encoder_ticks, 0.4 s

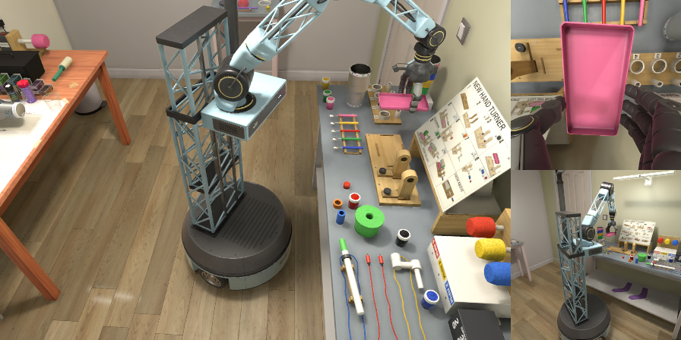R joints -18 38 21 93 -16 52 -64, 664 385 219, 1 0 -100, -33 94 -1, 96, tips 0 -64 176, 30 55 178, 0 55 178, -30 55 178. Torso joints 531. Base. Camera 743 -1064 1132, -35 62 -70, 88 47 -3
1840,2475,2282,3103,1862,2644,1315,96,0,-64,176,30,55,178,0,55,178,-30,55,178,531,0,0,2048

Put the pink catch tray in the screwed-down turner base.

1983,2448,2398,3233,1778,2586,882,81,0,-55,176,30,50,178,0,49,178,-30,50,178,531,0,0,2048
